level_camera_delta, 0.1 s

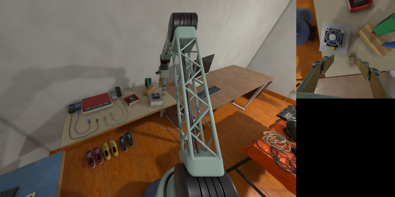R 158 650 976, -1 100 -2, -21 2 98, 100. Camera 796, 0 64 77, 100 0 0

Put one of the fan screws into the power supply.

R535534541502498499500
